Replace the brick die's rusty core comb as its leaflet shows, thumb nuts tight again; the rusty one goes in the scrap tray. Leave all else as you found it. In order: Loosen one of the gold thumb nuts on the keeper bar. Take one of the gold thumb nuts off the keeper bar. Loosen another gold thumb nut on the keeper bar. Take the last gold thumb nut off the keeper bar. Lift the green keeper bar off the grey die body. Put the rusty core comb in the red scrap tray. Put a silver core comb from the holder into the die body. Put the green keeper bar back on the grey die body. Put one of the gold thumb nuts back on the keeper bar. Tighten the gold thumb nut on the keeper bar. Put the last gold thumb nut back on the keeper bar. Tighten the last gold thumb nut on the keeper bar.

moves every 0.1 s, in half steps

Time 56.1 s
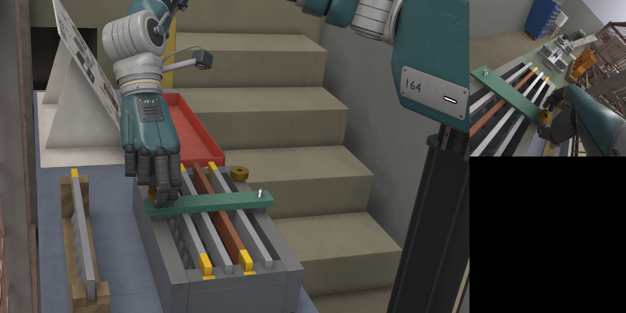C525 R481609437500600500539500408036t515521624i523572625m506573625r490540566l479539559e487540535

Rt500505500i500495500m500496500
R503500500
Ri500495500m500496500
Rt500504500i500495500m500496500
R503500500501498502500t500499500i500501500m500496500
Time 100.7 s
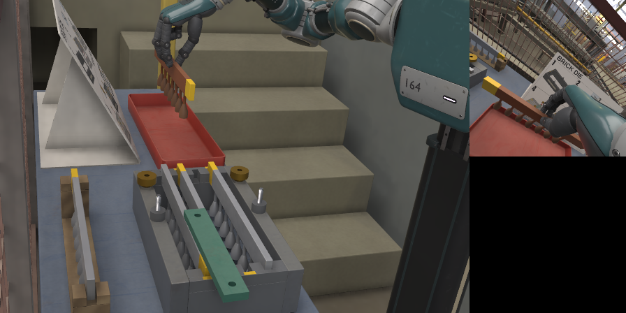C525 R475589539488599495406487467003t516537624i524555625m507556625r490543556l478542551e547579607

R504528591502498499500e588554502
R502548568e580528504
R501556539e565500512
R503550518501500502500e547484513
R504534502e527480510
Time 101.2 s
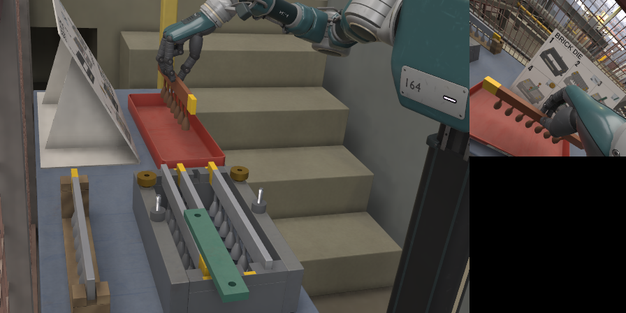C525 R475603552488599496407488466003t516537624i524555625m507556625r489543556l478542551e566584609

R503518498e513482508
R500504497
hold
hold
hold
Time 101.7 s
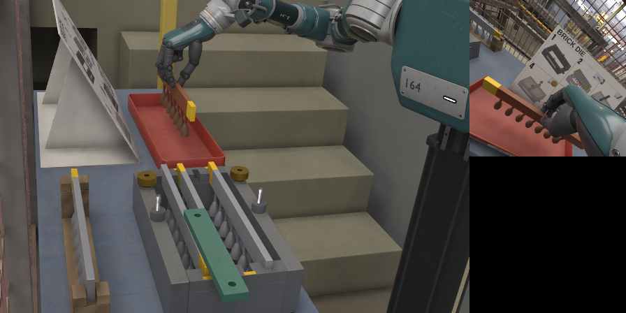C525 R475605552488599496407487466003t516537624i524555625m507556625r489543556l478542551e568582610

hold
hold
hold
R502492496
hold
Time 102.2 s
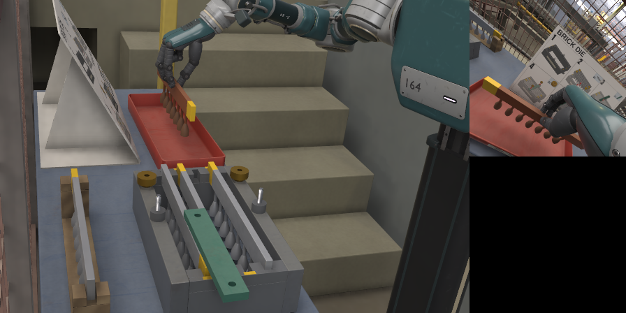C525 R475605552488599496407487466003t516537624i524555625m507556625r489543556l478542551e568582610

hold
hold
R502504499500500497500
R502514499502500496500e498480507
R502528499e505470511
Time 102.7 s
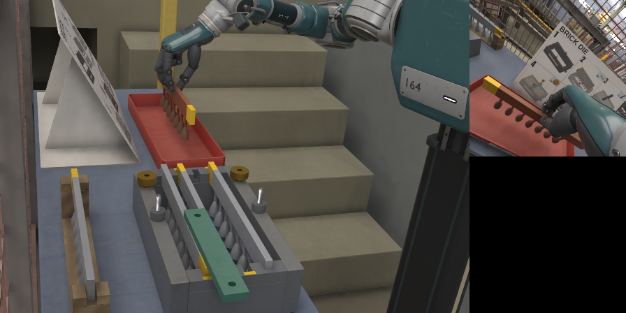C525 R475608552490599496407489466003t516537624i524555625m507556625r489543556l478542551e567580610

R503536498e506470508
R503532498e505476506
R502522499e502480506
R502512499e501484504
R502504499e498482504
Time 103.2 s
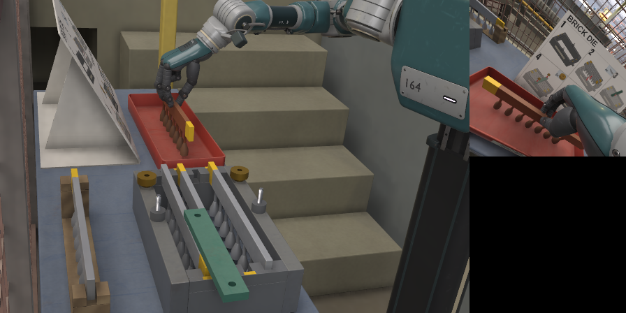C525 R475616552490599496407489466003t516537624i524555625m507556625r489543556l478542551e568574612

R502500499e498482504
R502500499e498484504
Re497488502
hold
hold
hold
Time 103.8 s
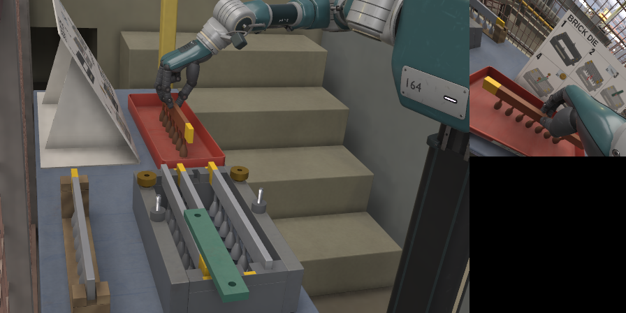C525 R475617552490599496407489466003t516537624i524556625m507556625r489543556l478542551e568571613

R502504499t504525489i497487494m498488493e498492501
R502504499500498500500t500499500i500499500m500499500e498482504
R502502499i500501500m500501500e495478504
Rt500499500i499502500m501501500e494482502
Rt500499500i499502500m500502500
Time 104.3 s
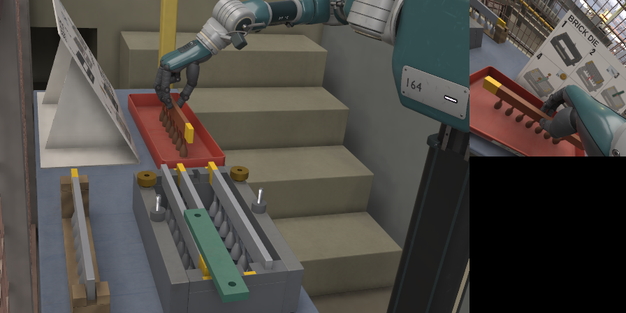C525 R475617552490599496407489465008t516535624i524558626m507558625r489543556l478542551e567567614

R503498498t500498500i500503500m500503500
R503488498t500492500i500508500m500509500r500498503l501498502
R503476498m500508500r501497504l501497503
R502466499t499495500i499505500m500505500r500498507l501498505
R501458494r500499505
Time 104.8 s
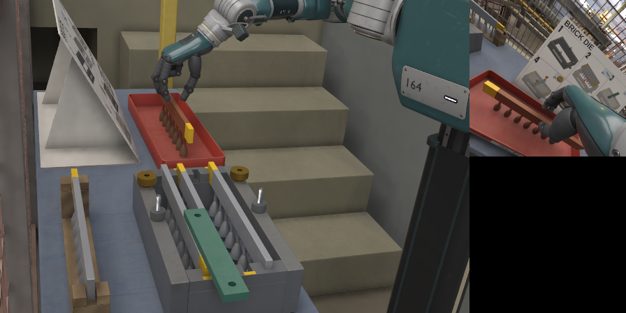C525 R475613552490599496407489465024t516527624i524566626m507566625r490540560l479539554e568566614

R503442478r500500504l500500502e486496501
R507434455t500501500l500500502e470498500
R510450426r500500502e441494494
R513476399r500500502e420490492
R515494388l501500502e400482482
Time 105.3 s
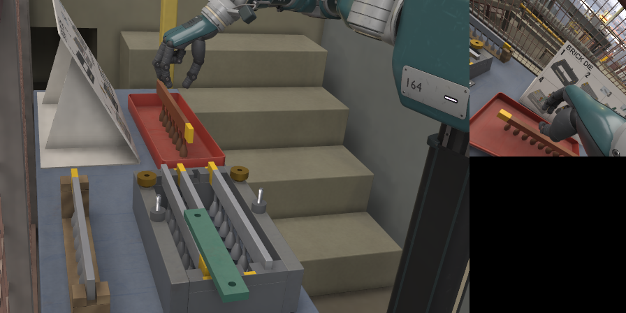C525 R478600534490599496407489465023t515528624i523566626m507566625r490540565l478539558e556564613

R513498386e390474474
R516498387e382472460
R516498387l500500501e377466446
R515498388
R513498386
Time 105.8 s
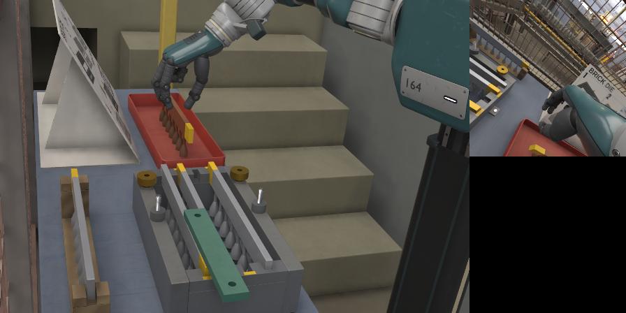C525 R481600505490599497407489465023t515528624i523566626m507566625r490540566l479539560e523555600

R506498386
R497498388
R484498390500502500500e414464392
R475498392498502501500e430468388
R466498396498502501500e446474396
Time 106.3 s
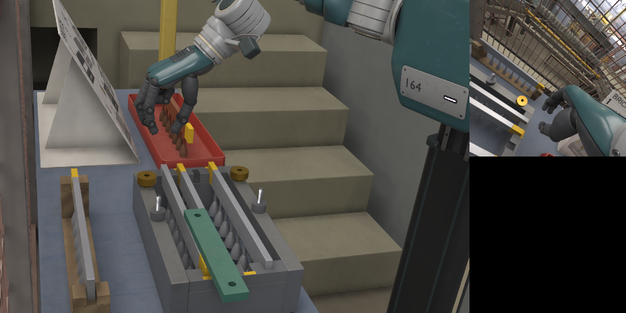C525 R477600475490599497406489466023t515528624i523566626m507566625r490540566l479539560e496545570

R460498398
R455498401498502501500
R455498401
R455498401500502503500
R454498400
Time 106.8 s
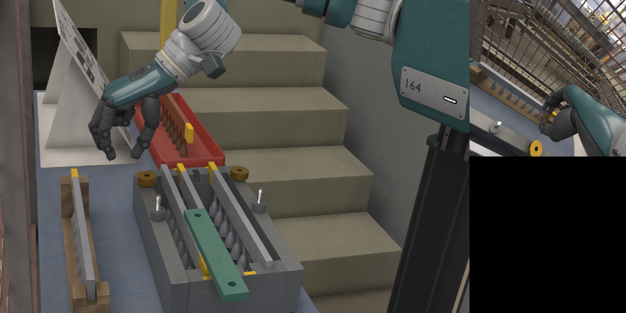C525 R466600451490599497406489468023t515528624i523566626m507566625r490540566l479539560e487542543

R455502401498502504500
R457508407
R468526429
R479544454498502501500
R489542481
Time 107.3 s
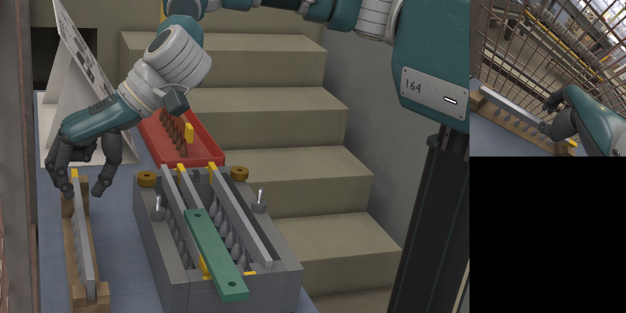C525 R455607429489599497405488470023t515528624i523566626m507566625r490540566l479539560e486545521

R496528495
R503512500
hold
R503500500
hold
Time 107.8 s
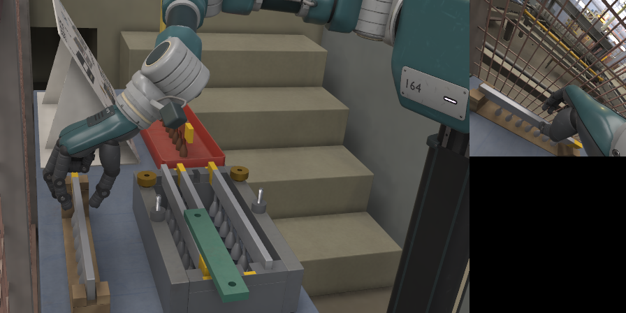C525 R455610429488599496406487470023t515528624i523566626m507566625r490540566l479539560e486548520

hold
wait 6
R504506502
R505514504
R505522504
R503524500
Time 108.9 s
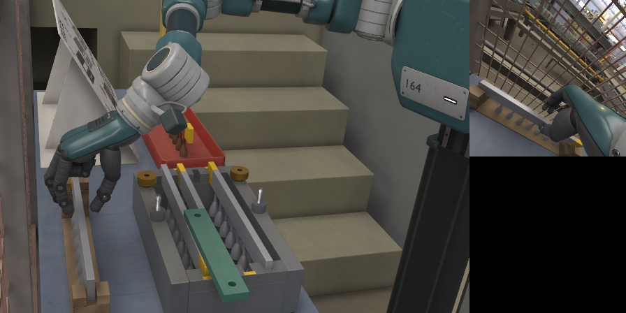C525 R455613429488599496406487470023t515528624i523566626m507566625r490540566l479539560e486549521

R504522499
R504514499
R503506500
hold
hold
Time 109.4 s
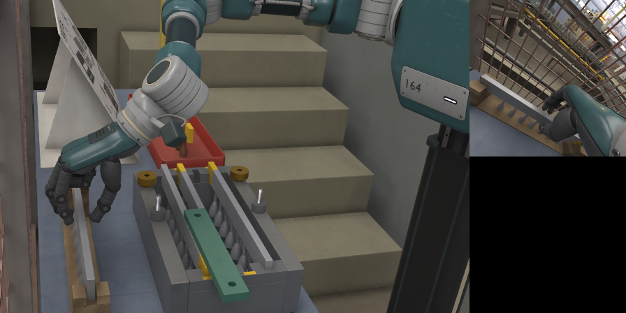C525 R455616429488599496406487470023t515528624i523566626m507566625r490540566l479539560e486551520

hold
Rt500505500i500494500m500495500
hold
Ri500494499m500495500
Rt500504500i500493499m500495500
Rt500504500i500494500m500495500
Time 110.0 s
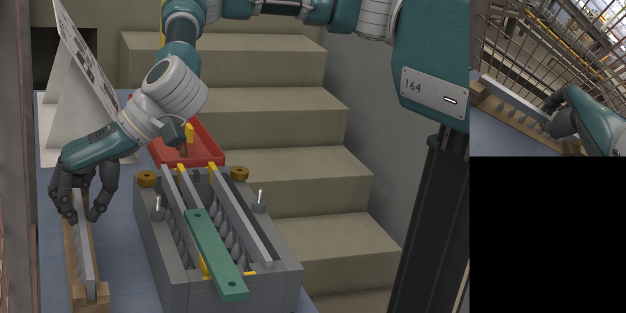C525 R455616429488599496406487470010t515534624i524559625m507560625r490540566l479539560e486551520

Rt500504500i500501500m500495500
R504498499t500504500i500502500m500495500
Rt501509497i499493498m499496498
Rt503527488i497483494m498486492r500500498l500501498
Rt506541475i495475489m498478486r500500497l501500497
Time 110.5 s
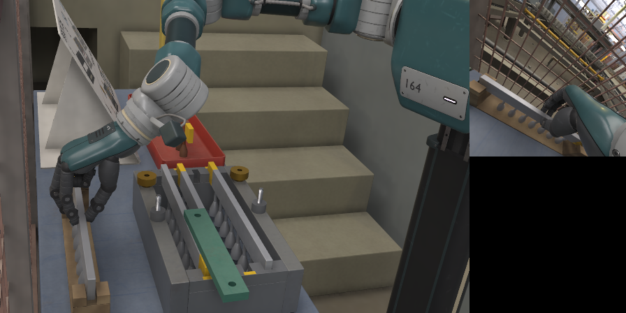C525 R455616429488599496406487470005t515537624i524557626m506557626r490540566l479539559e486551520

Rt507544471i494475487m499477485
Rt507544471i494474487m499476485r500500497l501501497
R503496500t507543472r500500497l501500498
R504490499l500500498
R504484499r500500497l500500498
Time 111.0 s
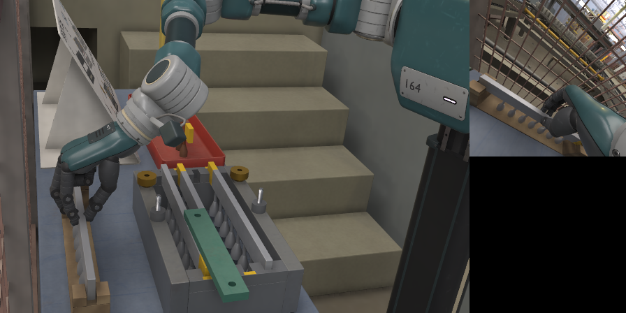C525 R455616429488599496405488470003t515538624i525556626m507557625r490540561l479539555e486551520

R503476498
R502466499r500501497l500501498
R503460500
R504456499e501476502
R504462499r500501498l500501498
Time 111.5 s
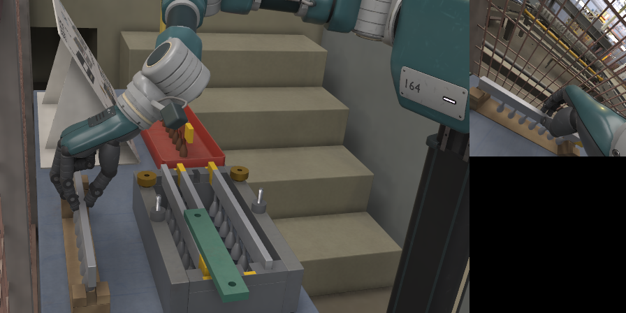C525 R455609429488599496406487470003t515538624i524556626m507557625r490541558l479540552e486547521

R504472499
R503486500
Rr499502499
hold
hold
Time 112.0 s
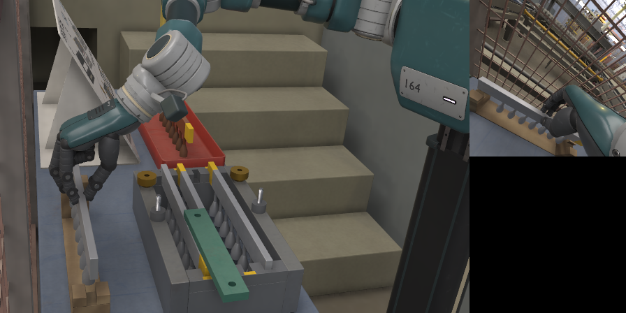C525 R455608429488599496405488470003t515538624i525556626m507557625r490543556l478541551e486546521

hold
R504482499
R504470499
R504448499
R506430501
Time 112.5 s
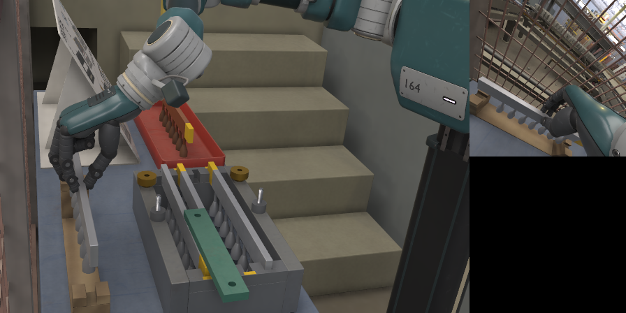C525 R455603429488599496405488470003t515538624i525556626m507557625r490543556l478541551e486543522

R510408503
R522398506500506500500
R553420515500522500500
R588452525500538500500
R606478529502548499500
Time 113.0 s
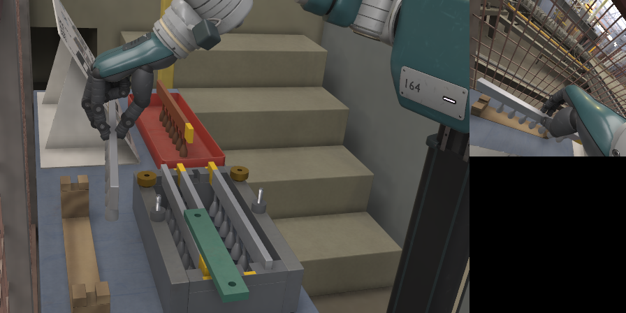C525 R468583433487599498401487489003t515538624i525556626m507557625r490543556l478541551e488534521

R608490530502556499500e514476448
R595496525502574499500e529452424
R573498519502590499500i493474486e547426409
R550494511500596500500e558426406
R535494507500596500500e559440415
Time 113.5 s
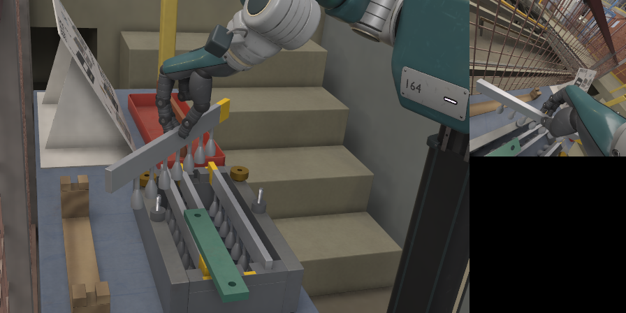C525 R487583439489599506419488558003t515538624i525555626m507557625r490543556l478541551e497520502

R528494507500596500500e550468426
R525494507500596500500e541486438
R525496507500596500500e529502449
R525494507500594500500e523504456
R525494507500594500500e518502467
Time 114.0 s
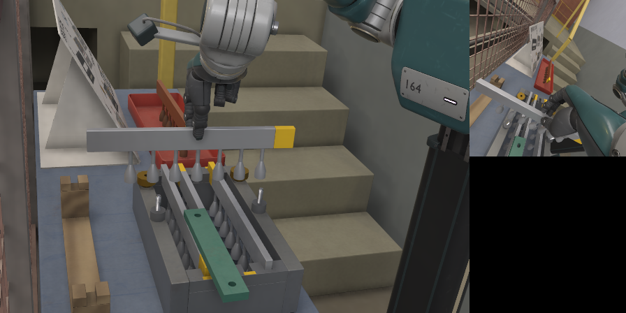C525 R494583441497599511492488599003t515538624i525555626m507557625r490543556l478541551e507515488

R525494507500594500500e512502479
R525494507500594500500
R523494508500596500500e468528521
R523494511502596499500e453536544
R523496511502594499500e452530560
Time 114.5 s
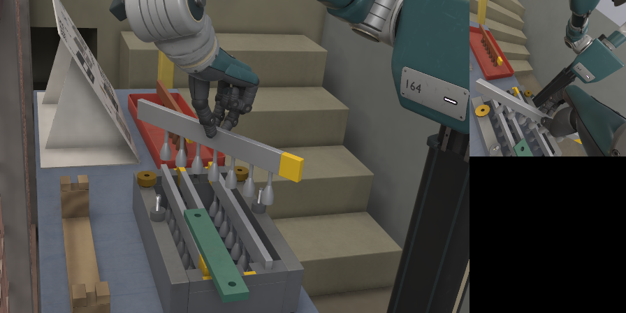C525 R500583442506599510571489570003t515538624i525555626m507557625r490543556l478541551e503519491

R523500511502590499500
R523508508500580497500t509543472
R516522505500552497500
R508534501500522500500
R503532498500506500500
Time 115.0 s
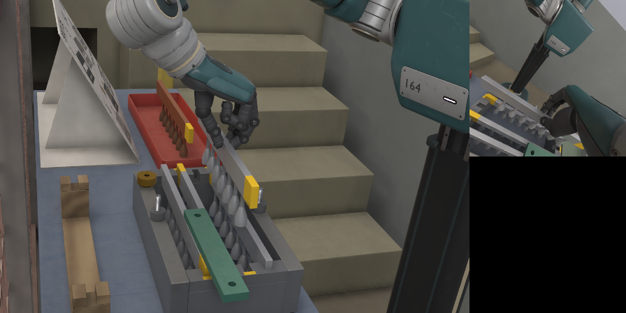C525 R503590443510599506595489530003t516538624i525556626m507556625r490543556l478541551e496521504

R503518498t507544472i493473485
R503504500
hold
hold
hold
